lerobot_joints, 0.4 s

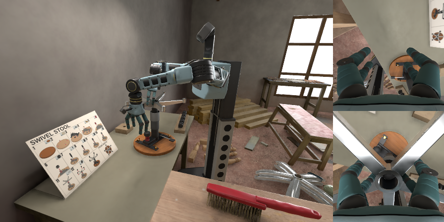R joints 93 18 -89 100 -95 91 0, 445 2 345, 15 -1 -99, -13 -99 -1, 101, tips 17 -58 133, 19 59 133, -19 35 132, -19 -35 132. L joints 111 52 -124 83 -75 75 -23, 533 342 303, 0 0 -100, 67 -74 0, 75, tips 19 46 131, 19 -45 131, -19 -46 132, -19 45 131. Torso joints 733. Base. Camera 500 1115 670, -14 -93 -34, -99 14 2
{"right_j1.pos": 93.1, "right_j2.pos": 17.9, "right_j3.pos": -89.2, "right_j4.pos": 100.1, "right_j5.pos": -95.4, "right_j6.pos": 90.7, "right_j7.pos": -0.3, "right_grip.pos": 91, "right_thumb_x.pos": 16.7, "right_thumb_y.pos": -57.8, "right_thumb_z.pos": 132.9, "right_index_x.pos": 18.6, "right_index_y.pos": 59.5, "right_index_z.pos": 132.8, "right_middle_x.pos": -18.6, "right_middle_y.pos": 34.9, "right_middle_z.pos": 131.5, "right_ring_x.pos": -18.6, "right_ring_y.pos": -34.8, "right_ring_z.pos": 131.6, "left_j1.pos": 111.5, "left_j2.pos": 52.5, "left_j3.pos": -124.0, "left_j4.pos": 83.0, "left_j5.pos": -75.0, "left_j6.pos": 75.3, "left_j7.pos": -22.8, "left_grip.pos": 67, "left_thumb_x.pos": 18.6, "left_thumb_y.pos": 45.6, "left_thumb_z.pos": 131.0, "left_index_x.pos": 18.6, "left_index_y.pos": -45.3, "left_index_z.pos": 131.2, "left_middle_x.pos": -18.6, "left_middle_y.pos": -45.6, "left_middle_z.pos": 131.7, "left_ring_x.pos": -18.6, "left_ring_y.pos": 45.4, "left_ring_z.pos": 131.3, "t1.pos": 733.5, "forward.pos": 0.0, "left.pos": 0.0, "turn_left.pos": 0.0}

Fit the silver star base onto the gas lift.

{"right_j1.pos": 92.2, "right_j2.pos": 17.8, "right_j3.pos": -89.9, "right_j4.pos": 99.9, "right_j5.pos": -96.1, "right_j6.pos": 89.9, "right_j7.pos": -0.3, "right_grip.pos": 77, "right_thumb_x.pos": 21.7, "right_thumb_y.pos": -27.9, "right_thumb_z.pos": 134.9, "right_index_x.pos": 10.6, "right_index_y.pos": 12.5, "right_index_z.pos": 131.8, "right_middle_x.pos": -24.6, "right_middle_y.pos": -14.2, "right_middle_z.pos": 110.6, "right_ring_x.pos": -24.6, "right_ring_y.pos": 14.1, "right_ring_z.pos": 110.5, "left_j1.pos": 111.3, "left_j2.pos": 52.3, "left_j3.pos": -124.0, "left_j4.pos": 82.7, "left_j5.pos": -74.9, "left_j6.pos": 75.3, "left_j7.pos": -22.9, "left_grip.pos": 67, "left_thumb_x.pos": 18.6, "left_thumb_y.pos": 45.9, "left_thumb_z.pos": 130.9, "left_index_x.pos": 18.6, "left_index_y.pos": -46.2, "left_index_z.pos": 131.1, "left_middle_x.pos": -18.6, "left_middle_y.pos": -46.6, "left_middle_z.pos": 131.5, "left_ring_x.pos": -18.6, "left_ring_y.pos": 45.9, "left_ring_z.pos": 131.1, "t1.pos": 733.1, "forward.pos": 0.0, "left.pos": -0.1, "turn_left.pos": 0.0}
